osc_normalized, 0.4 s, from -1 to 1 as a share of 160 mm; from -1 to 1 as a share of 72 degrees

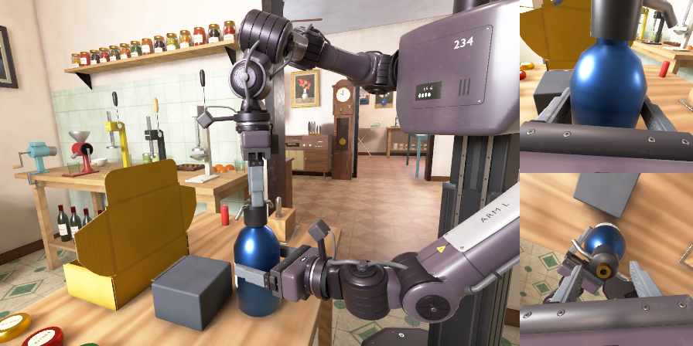R 612 -67 992, 1 1 -100, -37 -93 -1, 66. L 615 -64 858, 42 -91 -8, -91 -42 0, 90. Base. Camera 824 367 1126, -45 -87 -19, -89 46 -4

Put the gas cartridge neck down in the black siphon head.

[-0.250, -0.427, 0.179, 0.118, -0.031, 0.300, 0.19, -0.001, -0.001, 0.001, 0.000, 0.000, 0.000, -0.45, 0.000, 0.000, 0.000]
